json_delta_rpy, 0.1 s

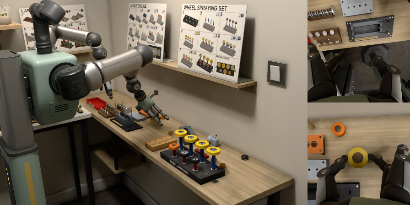R 620 60 44, 50 -3 -86, -3 -100 2, 49, tips 0 -37 145, 23 94 137, 0 30 146, -23 93 137. L 448 248 172, 13 -3 -99, -26 -97 0, 55, tips 0 37 145, 23 -101 131, 0 -36 147, -23 -103 129. Base. Camera -382 -1467 718, 52 80 -31, 83 -56 -5

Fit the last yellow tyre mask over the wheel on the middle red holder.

{"right": {"position": {"x": -7.8, "y": -20.6, "z": 8.6}, "rotation": {"roll": 0.0, "pitch": -0.1, "yaw": -0.9}, "grip": 0.27, "index": {"index_x": 0.0, "index_y": 0.8, "index_z": -1.0}}, "left": {"position": {"x": 0.0, "y": -0.4, "z": 0.1}}}
